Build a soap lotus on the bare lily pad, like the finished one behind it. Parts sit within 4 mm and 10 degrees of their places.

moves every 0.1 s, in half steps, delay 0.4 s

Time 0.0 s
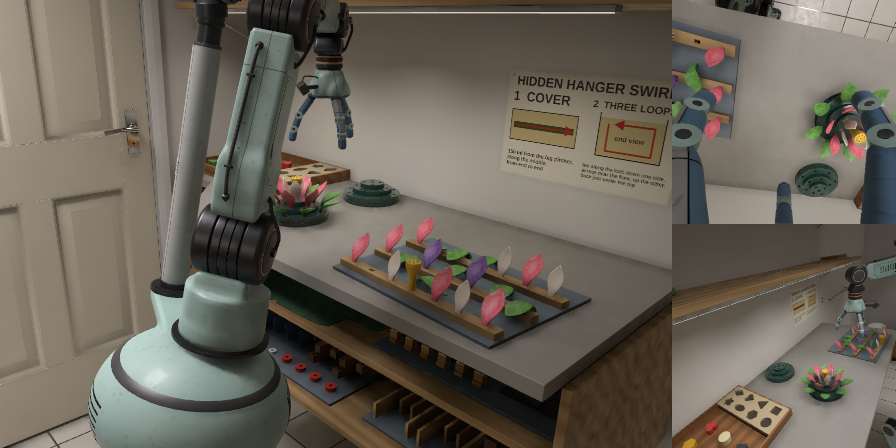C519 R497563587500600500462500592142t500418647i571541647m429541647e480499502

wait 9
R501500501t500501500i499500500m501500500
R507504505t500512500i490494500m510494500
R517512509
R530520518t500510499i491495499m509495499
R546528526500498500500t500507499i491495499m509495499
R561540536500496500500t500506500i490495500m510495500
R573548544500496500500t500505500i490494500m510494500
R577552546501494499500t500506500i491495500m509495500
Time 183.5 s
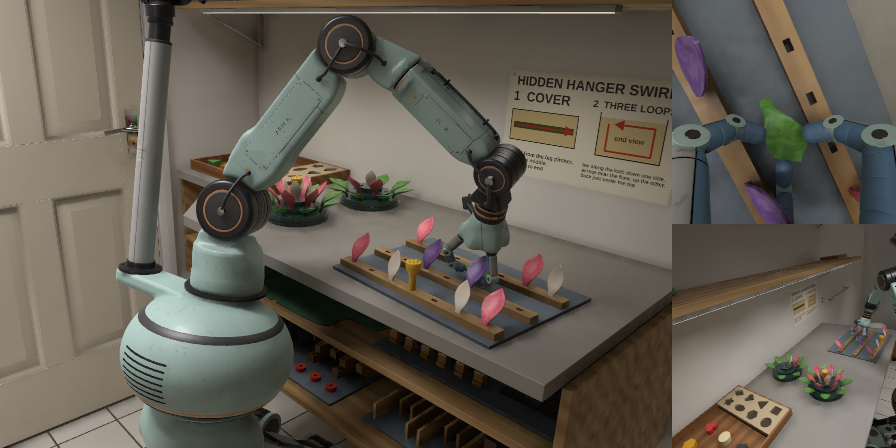C519 R573621528499594534596511474039t500473632i525514633m477514632e507512532

R500508500
R500506500
R500500500
hold
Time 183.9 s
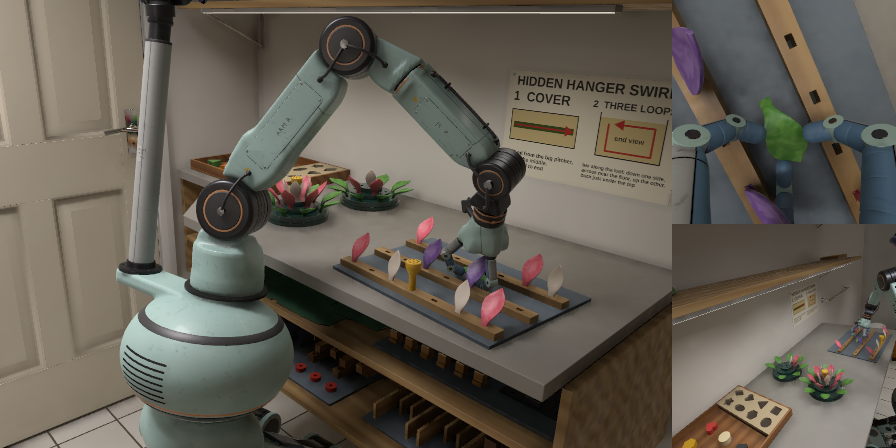C519 R573623528499594534596511473039t500473632i525514633m477514632e508513532

hold
Rt500501500i493497496m505499498
hold
hold
Ri495498498m503499499
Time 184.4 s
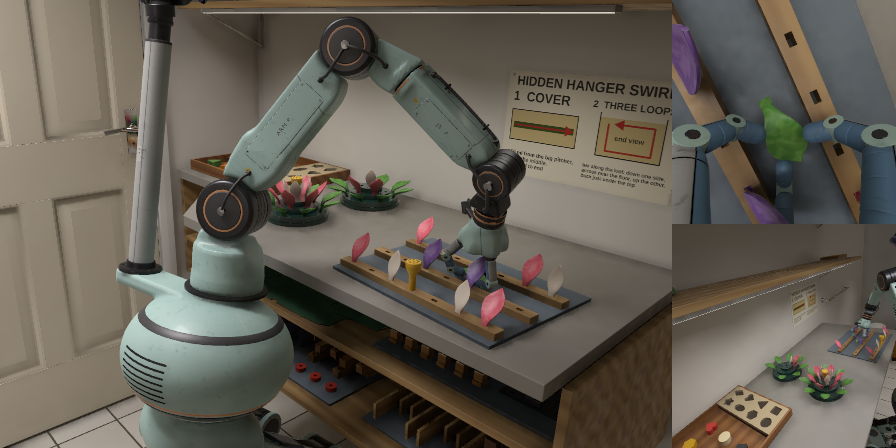C519 R573623528499594534596511473039t500473632i525514633m477514632e508513532

Rt500501500i499500500m501500500
Rt500498500i502501500m498501500
Rt500496500i504502501m496502500
Rt500496500
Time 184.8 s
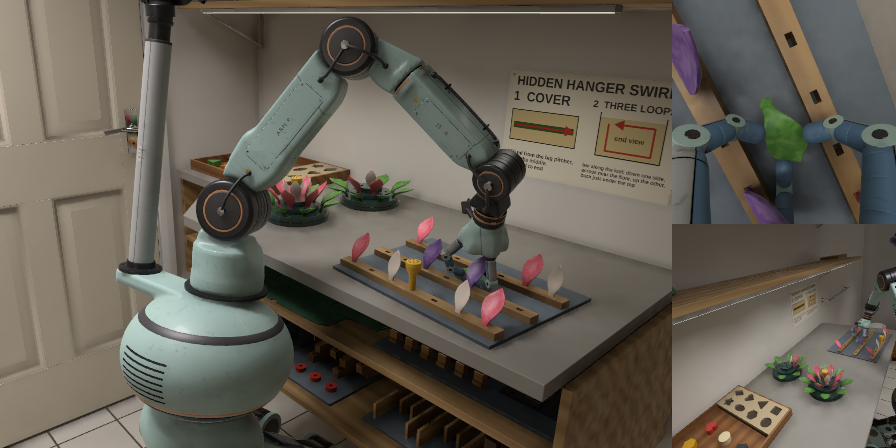C519 R573623528499594534596511474039t500472632i525514633m477514632e508513532

Rt500497501
Rm498501501
R501500501m498501501
R501498501
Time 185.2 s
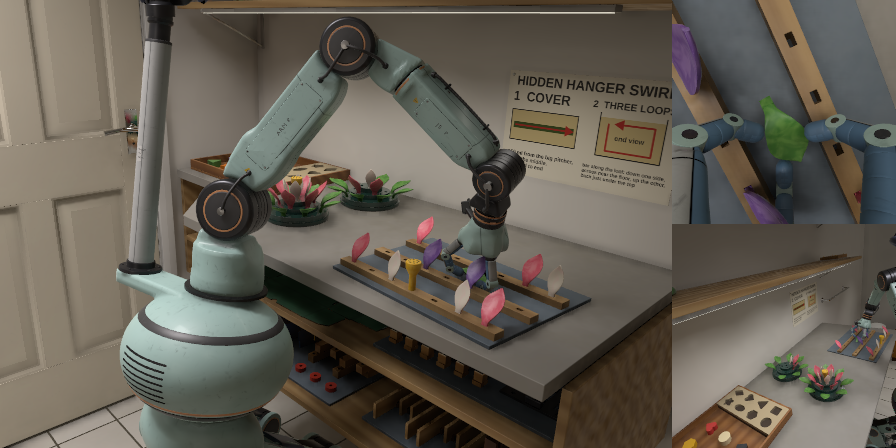C519 R573623528499594534596511474044t500469632i527516633m475515632e508513532

R500496500m498502501
R499490496m499501500
R499482493m499500501
R502478493501498501500
R503476492500496503500
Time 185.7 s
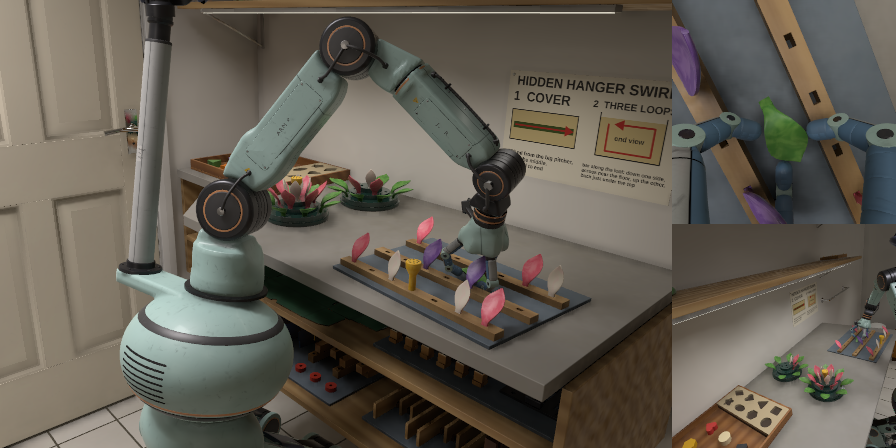C519 R573623528499594534596511473048t500467633i528516634m473516632e508513532

R506474492498490507500
R510474491495478513500
R513478491494472517500t500501500i498499500m501499500
R512484495495480513500t500503499i495497498m505498498
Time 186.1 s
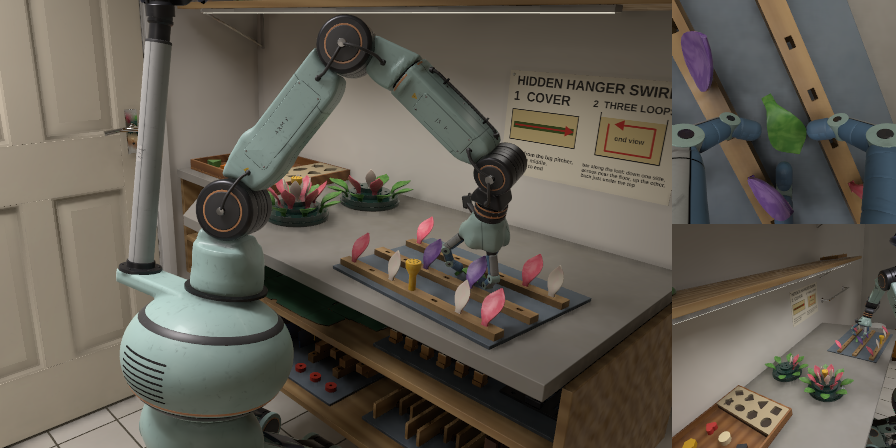C519 R573620527498594535596511474050t500467633i528516634m472516633e507512532

R506492497497492506500t500501500i499500500m501500500
R500502500499496501500i501500499m500500499
R498510504t500499500i502501500m498501500
hold
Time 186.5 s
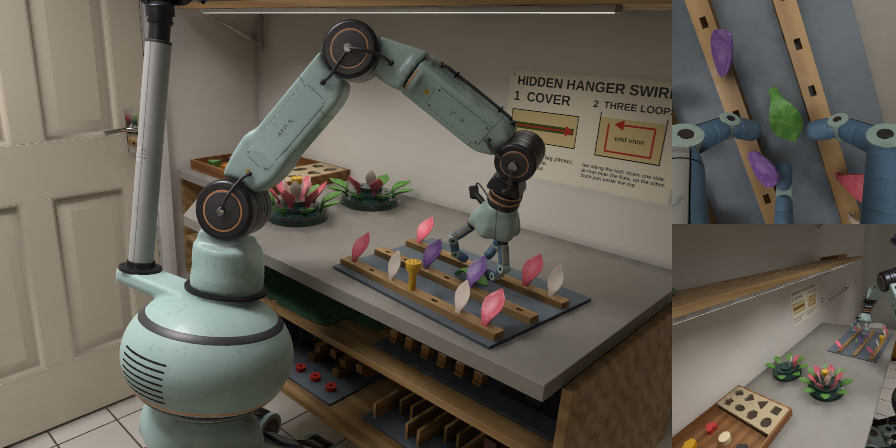C519 R574614525486594531597519487049t500468633i528516634m472516634e510515531

hold
hold
R498514504501500501500
R497528508
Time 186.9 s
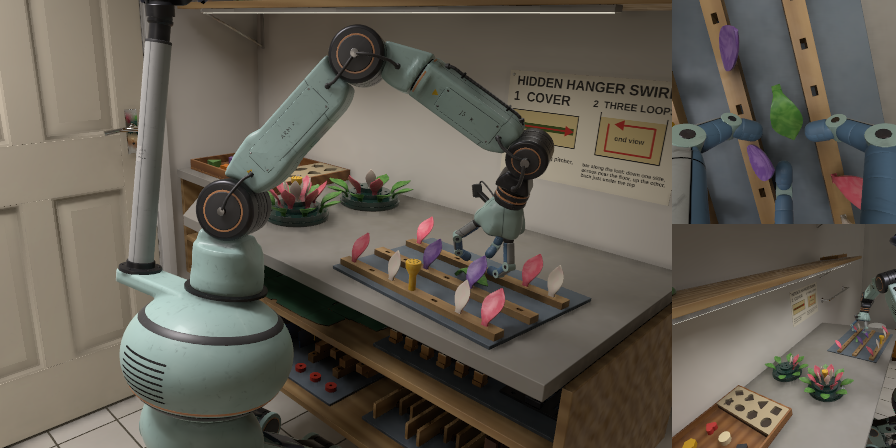C519 R575614525482594529597521492047t500468633i527515633m473516633e512516531

R495530510
R497524508
R495522507
R497518506
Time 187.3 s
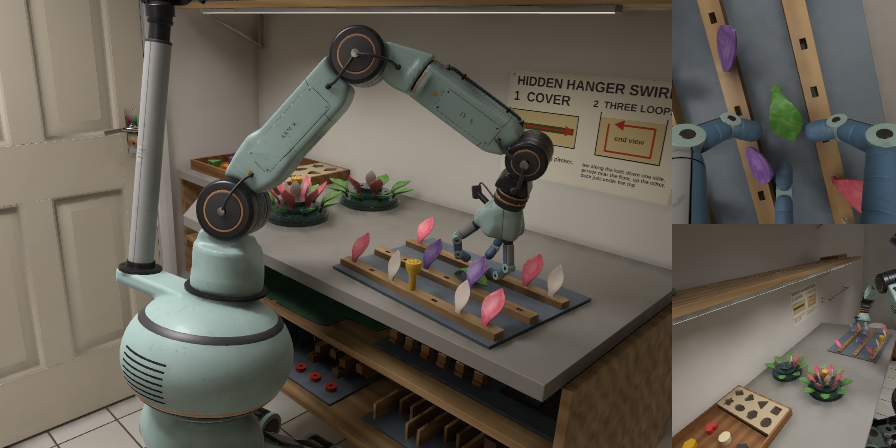C519 R575615525482594529597521492047t500468633i527516633m473516633e512517531

R497512503
R499508501
hold
hold
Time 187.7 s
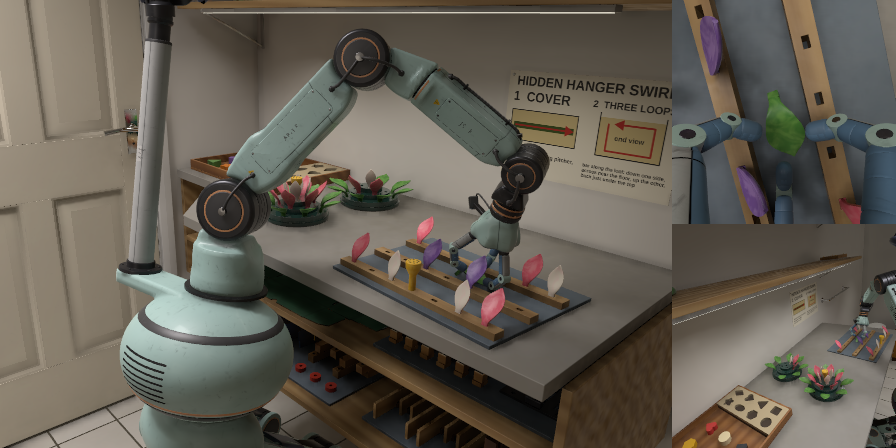C519 R574621527481594529597522492048t500468633i527516633m473516633e514518532

Rt500511500i490495500m510494500
Rt500501500i497499499m502499499
Rt500503498i494497498m506497498
Ri495497497
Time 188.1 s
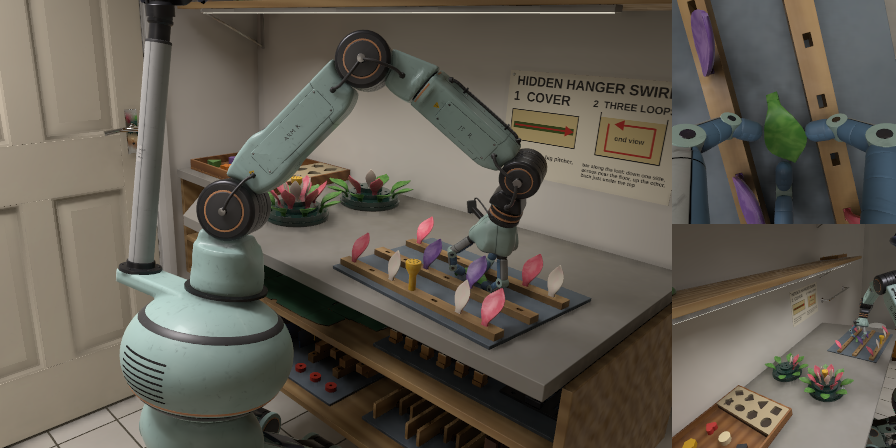C519 R573623528482594529597522492047t500468633i527515633m473516632e514518532

R500498500t500504499i494496498m506498498
R500494500
R500488500t500504499i493496497
R500480500m505498497
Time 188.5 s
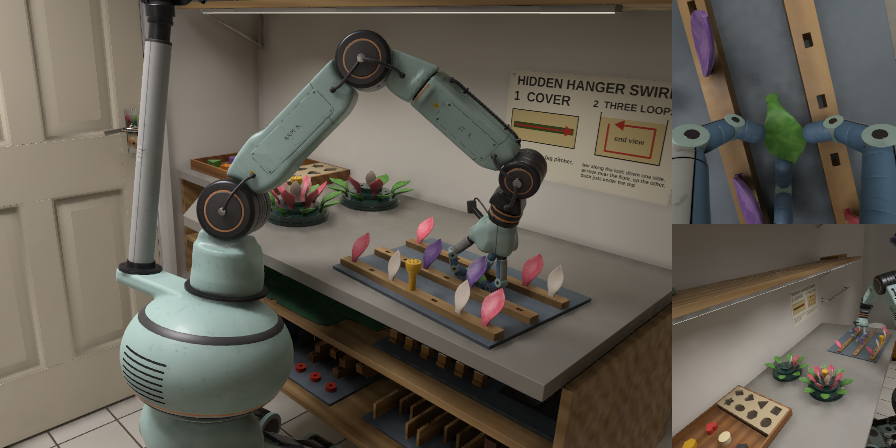C519 R573623528482594529597522492040t500472632i524514632m476513633e514518532

R500474500
R500468500
R500474500
hold
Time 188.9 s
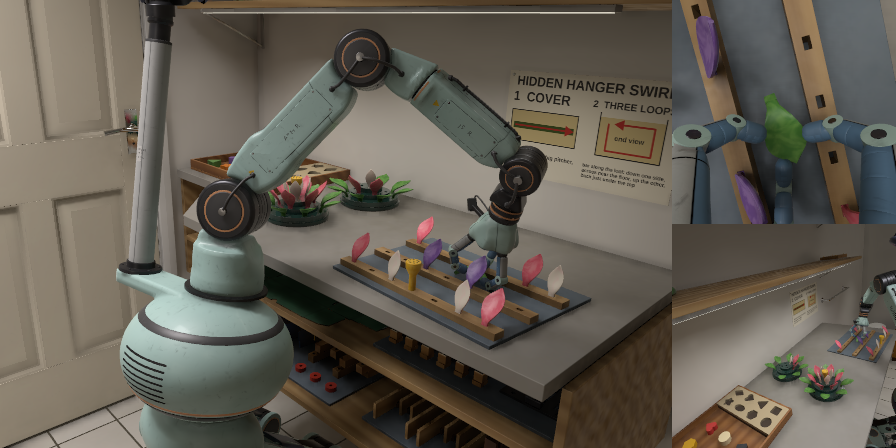C519 R573621528482594529597522492039t500473632i525514633m477513632e514518532

R500498500
hold
hold
R505494512501498501500
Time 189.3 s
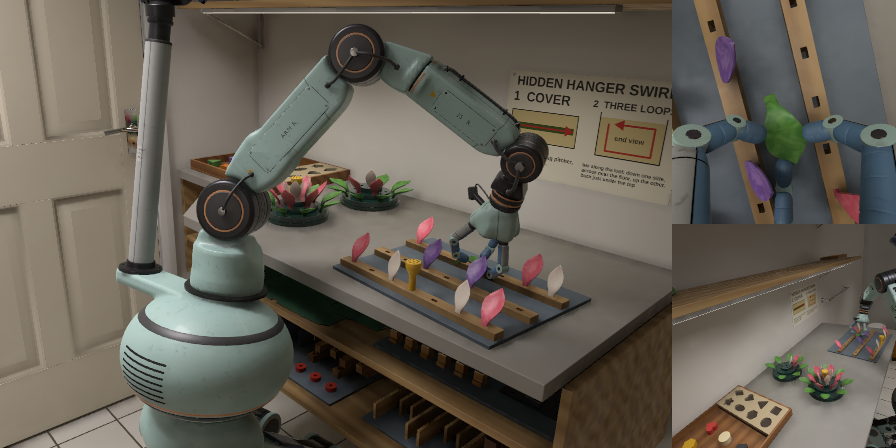C519 R573616528482594529597522492039t500473632i525514633m477513632e511516532

R510488526501496499500
R518486543503490497500
R526482561503482494500i493495496m505498498
R534478578506466489500
R537474591511448485500
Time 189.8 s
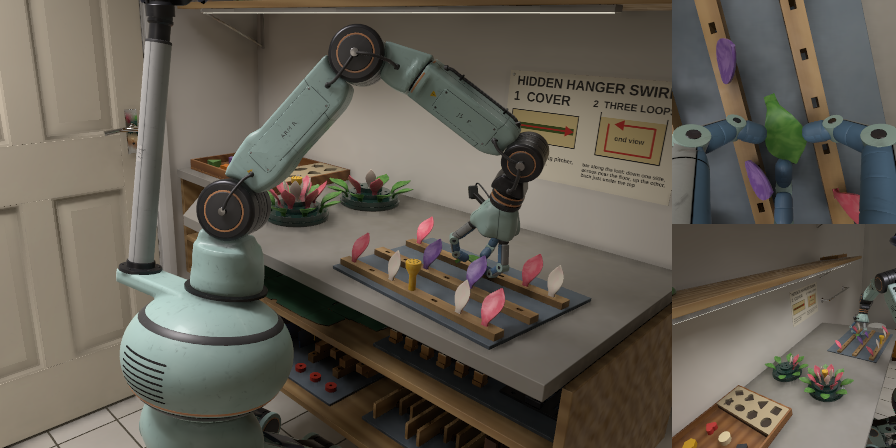C519 R574615529481594530597522492039t500473632i525514633m477513632e512516533

R536476592513438482500
R533478589515434481500
R530476589515434481500
R530476592515432481500
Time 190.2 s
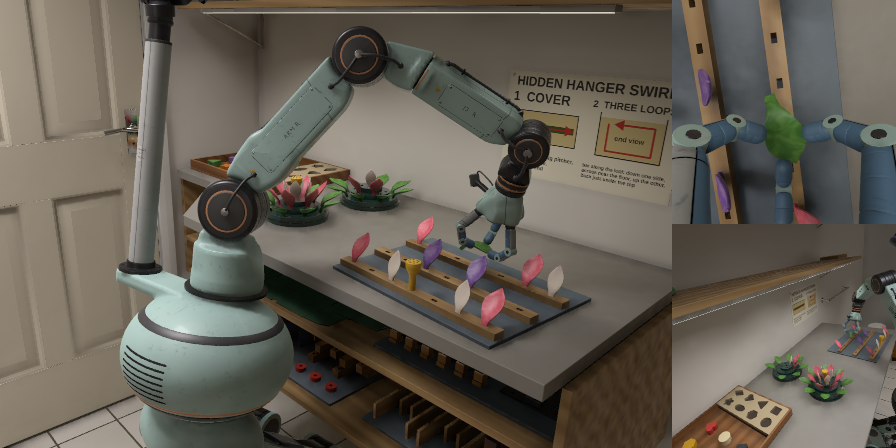C519 R579611541481594529598517508039t500473632i525514633m477513632e513517537

R529474593515434481500
R526474596515436481500
R523474599513438482500
R519474600515438484500
